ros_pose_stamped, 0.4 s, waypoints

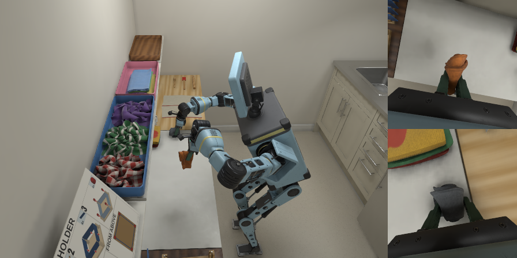R 556 -410 28, 31 0 -95, -1 -100 0, 52. L 481 153 307, 30 0 -95, 0 -100 0, 16. Base. Camera 516 1232 1348, -5 -78 -62, -100 4 2
right_pose: {position: {x: 0.5556, y: -0.4104, z: 0.0281}, orientation: {x: 0.988, y: -0.007, z: 0.156, w: 0.000}}
right_gripper: {position: 0.0516}
left_pose: {position: {x: 0.4809, y: 0.1532, z: 0.3073}, orientation: {x: 0.988, y: 0.001, z: 0.152, w: 0.001}}
left_gripper: {position: 0.0161}
base: {forward: 0.0000, left: 0.0000, turn_left: 0.000}

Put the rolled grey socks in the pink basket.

right_pose: {position: {x: 0.5556, y: -0.4105, z: 0.0281}, orientation: {x: 0.988, y: -0.007, z: 0.155, w: 0.000}}
right_gripper: {position: 0.0476}
left_pose: {position: {x: 0.4807, y: 0.1530, z: 0.3074}, orientation: {x: 0.988, y: 0.001, z: 0.152, w: 0.001}}
left_gripper: {position: 0.0142}
base: {forward: 0.0002, left: 0.0000, turn_left: -0.001}
